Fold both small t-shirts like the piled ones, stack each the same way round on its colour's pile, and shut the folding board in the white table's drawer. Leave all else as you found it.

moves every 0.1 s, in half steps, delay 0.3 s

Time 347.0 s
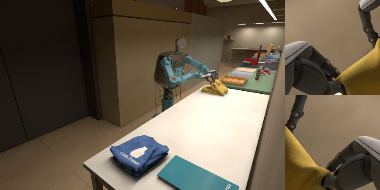C520 R685619682566573480569431478001t515535625i521552626m501550626e571613663 L704617708533572440465569563002t515467625i522450626m502450627e704605823

R476526519497500494500e475518512 L476528522494500497500
R476526519497500494500 L476528522
R478524517499500496500 L478526520497502497500
R482520513499500496500 L482522516497500497500
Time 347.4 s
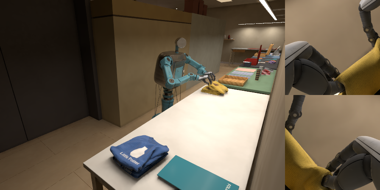C520 R680624686568570479567429479001t515535625i521552626m501550626e566618666 L699623713534570438466571561002t515467625i522450626m502450627e700611827

R487514510 L486516512496500499500
R492510506500500497500 L489512509
R494506503
hold
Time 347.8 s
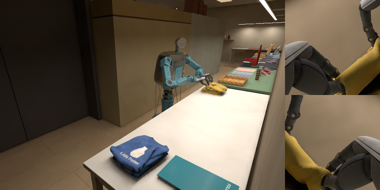C520 R676629689570567478564426480001t515535625i521552626m501550626e562621669 L694628717535568436467574559002t515467625i522450626m502450627e697615831

hold
hold
hold
hold
hold
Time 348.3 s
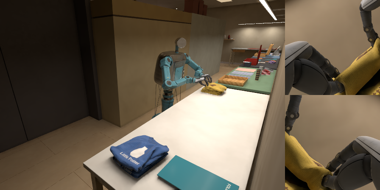C520 R675630690571567478564426480001t515535625i521552626m501550626e561622669 L693629717535567435468574559002t515467625i522450626m502450627e697615831

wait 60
R499502501 L497502503499500499500
R496504501 L496506504
R493508504 L493508504
R490510504500500497500 L492510506499500499500
R489512506499500496500 L489514509
R489512506 L489514509497500497500
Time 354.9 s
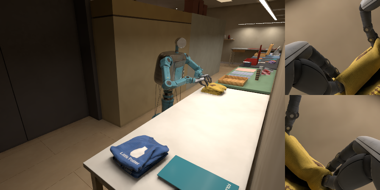C520 R674631691571567478564426480001t515535625i521552626m501550626e560622670 L692630718536567435468575558002t515467625i522450626m502450627e696616832

R489512506499502499500 L489514509
R492510506 L490512507497500500500
R493508504500500497500 L493510504
R494506503 L496506504
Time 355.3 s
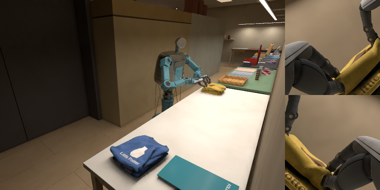C520 R672633692572565477562424481001t515535625i521552626m501550626e557624672 L690633719537565433469576557002t515467625i522450626m502450627e694618833

L497504503e504496501
hold
hold
hold
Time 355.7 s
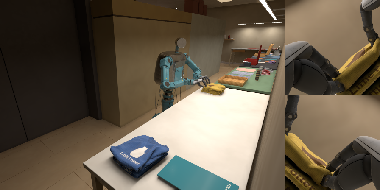C520 R671635693573564477561423481001t515535625i521552626m501550626e556625673 L689635720537564433469576556002t515467625i522450626m502450627e693619834

Rt505536484i498478489m504487493 Lt504464484
Rt503526489i499486493m503493495 Lt503473490i497515493m503507495
Rt501507497i500502498m503506499 Lt501491496i499498498m501494498
Rt500494499i500515500m502514499 Lt500505499i499487500m501486498
Rt500491499i499514499m501513499 Lt499508500i496485500m500486499
Rt500489500i499512499m501512499 Lt499510501i497486499m501487500
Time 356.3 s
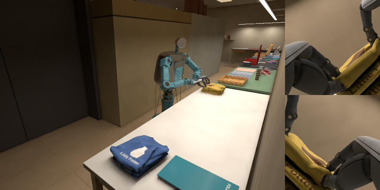C520 R671635693573564477561423481003t515536625i522554626m503553626e556625673 L689635720537565433469576556003t516466625i526449626m504447626e693619834

Ri499505500m501505500 Lt500505500i498493499m501495500
Ri500500501 Lt500504500i499498500
Rt500499501i500502501m500501501 Li500501500m500502500
Rt500505500i500499500m500499500 Lt500500501i500499500m500499500
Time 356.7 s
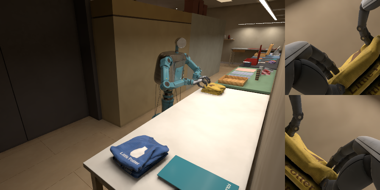C520 R671635693573564477561423481025t515528623i521568625m504567625e556625673 L689635720537565433469576557024t515471624i521432625m504432625e693619834

Rt501510498i500497498m500498499 Lt500495500i500501500m500501500
Rt501511498i500494498m500497499 Lt501491498i500503499m500501499
Ri500496499 Lt501490498i500505499m500503499
Rt500502500i500499500 Lt501494499
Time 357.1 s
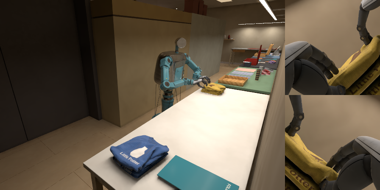C520 R671635693573564477561423481021t515531623i521567625m505567625e556625673 L689635720537565433469576557024t515471624i521432625m504432625e693619834

Lt500499500i500501500m500501500
Rt500497501i500501501 Lt499502501i500499501
R499500501i500502501 Lt499503501m500500501
Rt499497501m500500501 Li500499501
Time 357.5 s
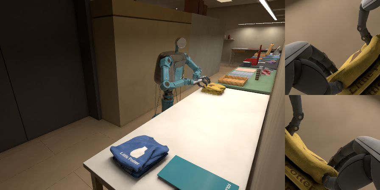C520 R671635693573564477561423481013t516537623i521565624m505565624e556625673 L689635720537565433469576557013t516464623i521436625m504435624e693619834

Rt499497501
Lt500501500m500501500
hold
Lt500501501
R497500500 L497500503
R493500502500500503500i500501500 L494498506503500500500
R486498506500500506500t500499500 L490498513504500501500
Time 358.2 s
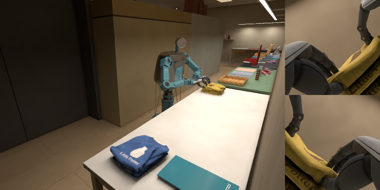C520 R671635693573564477561423481017t515533624i521566625m505565625e556625673 L689635720537565433469576557016t515466624i521435626m504435625e693619834

R480496509503500508500t500496500i500499500e494488489 L488496519507500504500m500501500
R469492512503500511500t500494500i500499500m500501500e490484485 L485492524510500507500
R462486511505500515500e487480482 L484484531513500507500
R468478508507500521500e501476476 L489478528520500511500t500506500m500498500
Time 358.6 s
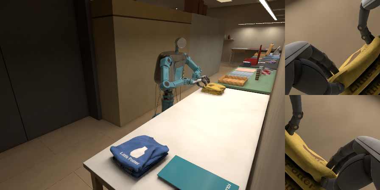C520 R667634694570568478565427480020t515531624i521566625m505565625e555624672 L687634724535568436467573560016t515467625i521435626m504436625e693618835

R482470502509500528500e523468470 L500472517526500514500i500499500
R493466493510500532500e538462467 L509464506529500516500
R497458489510500532500e547458465 L513458504530500518500
R498454484510500532500e553452465 L518454501531500516500m500499500
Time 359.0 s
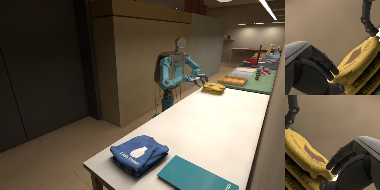C520 R661630696560578481574438476024t515527624i521566625m505566625e555619667 L685630729530578445462563568021t515471625i521434626m504435625e697612836

R502452480509500534500 L525452497531500516500
R511452474509500534500 L530452492530500518500
R516454471510500532500 L534456488530500518500
R522454466512500534500 L541456484530500518500
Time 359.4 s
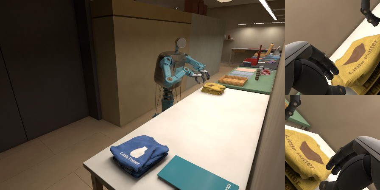C520 R660621692539591487587459473024t515527624i521566625m505566625e566609659 L689621729520591464456541580024t515473624i521434626m504434625e706601828

R526452461512500534500 L545452479530500518500
R529450458510500532500 L549448481530500518500
R528450457510500532500 L549448481529500516500
R523454461510500530500 L545454482527500515500
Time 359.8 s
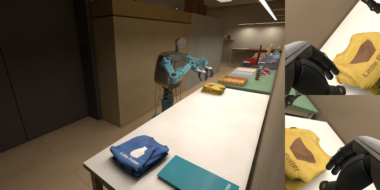C520 R664611685516599495594484470024t515527624i521566625m505566625e578597656 L697611727508599486452516586024t515473624i521434626m504433625e711590819

R521460467508500524500 L538462484524500512500
R518470476505500518500 L529470487519500510500
R512478481503500514500 L522478491513500507500
R507486490503500508500 L513486496
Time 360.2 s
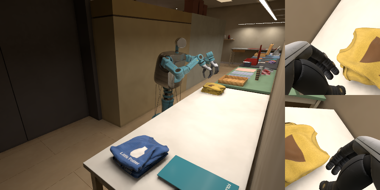C520 R668602677494600502595507470024t515527624i521566625m505566625e590586656 L706602724497600506452493587024t515473624i521434626m504433625e712580808

L504494499501500501500
Le500492503
hold
hold
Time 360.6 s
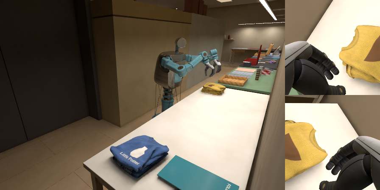C520 R669598675487599505594514470024t515527624i521566625m505566625e594582657 L709598723493599512453486587024t515473624i521434626m504433625e712577804

hold
hold
R504504499500498500500 L503504500496504499500t500504500i500497500m500497500
R507508498499496499500 L504508501491506497500t500509500i500491500m500491500
R511512497499494499500 L509514503487510496500t500513500i500488500m500488500
